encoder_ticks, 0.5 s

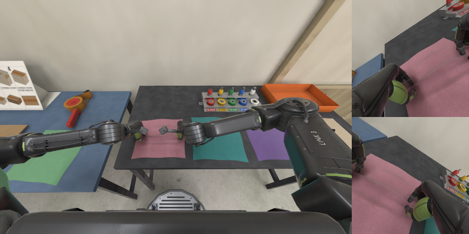R joints 79 27 -105 122 -146 79 -72, 401 -15 864, -3 15 -99, 100 1 -3, 1, tips 16 35 123, 16 60 124, 7 44 64, -9 41 57, -21 40 52. L joints 64 60 -90 132 32 -66 85, 400 169 863, -3 -16 -99, -100 1 3, 1, tips 16 -35 123, 16 -58 124, 7 -43 67, -10 -40 59, -21 -40 53. Torso joints 423. Base. Head 0 50. Camera 99 1 1387, 64 0 -77, 0 -100 0
2948,2357,853,3442,383,2942,1232,1,16,35,123,16,60,124,7,44,64,-9,41,57,-21,40,52,2780,2734,1026,3545,2407,1293,3017,1,16,-35,123,16,-58,124,7,-43,67,-10,-40,59,-21,-40,53,423,0,0,2048,2049,2622

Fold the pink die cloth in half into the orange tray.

2946,2356,851,3441,381,2942,1233,6,15,32,124,15,61,125,7,44,69,-10,41,62,-21,40,55,2777,2734,1025,3547,2404,1291,3019,14,15,-27,124,15,-69,126,7,-44,73,-10,-41,65,-21,-39,59,423,0,0,2048,2049,2621
